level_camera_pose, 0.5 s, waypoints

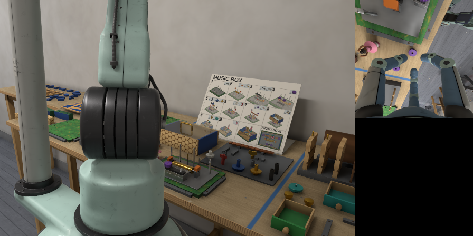R -131 392 859, 1 100 -1, -76 0 -65, 34, tips 0 -25 147, 22 12 147, -22 13 147. Base. Camera 466, 0 30 95, 100 -1 0
R467598465501600499424500435034t500500500i500500500m500500500 B500500500

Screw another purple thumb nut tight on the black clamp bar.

R467603465500600500424500435034
